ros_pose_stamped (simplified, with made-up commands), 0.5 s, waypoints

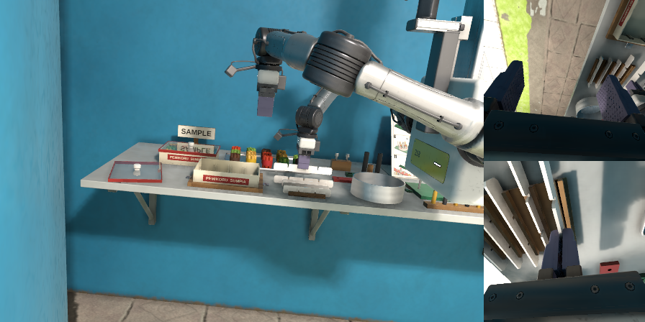R 350 -373 67, 0 0 -100, -1 -100 0, 2. L 513 -71 286, 0 0 -100, 0 -100 0, 94. Base. Camera 539 996 407, 2 -97 -24, -100 -4 8
right_pose: {position: {x: 0.3501, y: -0.3733, z: 0.0672}, orientation: {x: 1.000, y: -0.004, z: 0.001, w: 0.000}}
right_gripper: {position: 0.0021}
left_pose: {position: {x: 0.5127, y: -0.0710, z: 0.2863}, orientation: {x: 1.000, y: 0.000, z: 0.000, w: 0.000}}
left_gripper: {position: 0.0940}
base: {forward: 0.0000, left: 0.0000, turn_left: 0.000}

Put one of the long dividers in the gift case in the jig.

right_pose: {position: {x: 0.4495, y: -0.3590, z: 0.0972}, orientation: {x: 1.000, y: 0.001, z: -0.001, w: 0.001}}
right_gripper: {position: 0.0000}
left_pose: {position: {x: 0.5123, y: -0.0710, z: 0.2873}, orientation: {x: 1.000, y: 0.000, z: -0.001, w: 0.000}}
base: {forward: 0.0003, left: 0.0000, turn_left: 0.000}
